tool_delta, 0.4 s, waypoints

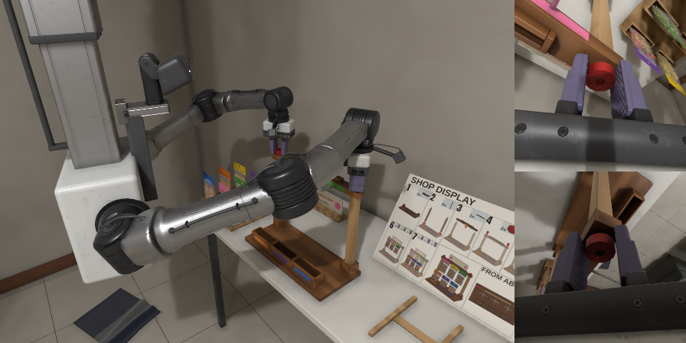R 252 476 879, 0 100 0, -25 0 -97, 30. L 56 476 1145, 1 100 0, -91 1 42, 27. Camera 801, -2 44 90, 100 4 0

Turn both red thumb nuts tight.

R500500500500500501508 L500500499500500501511
